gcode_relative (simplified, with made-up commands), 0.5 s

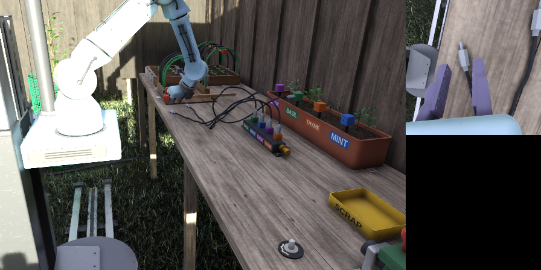R 451 243 60, -26 55 -79, 90 43 0, 28. Base. Camera 159 -1092 448, 27 89 -37, 96 -28 3

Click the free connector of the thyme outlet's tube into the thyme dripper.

G91 G1 X-1.3 Y0.8 Z-6.9 A0.1 B0.0 C0.2 S27.8
